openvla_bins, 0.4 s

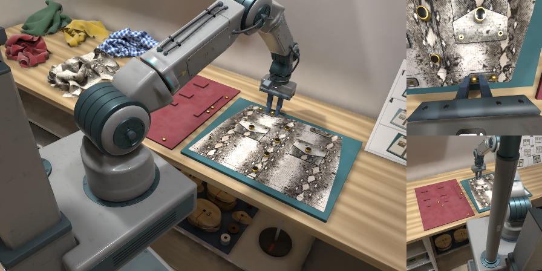R 247 -88 1215, -4 78 62, -84 -36 40, 22. Base. Camera 712, 4 -78 -62

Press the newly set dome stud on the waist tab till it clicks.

128 122 123 128 128 128 50 128 128 128
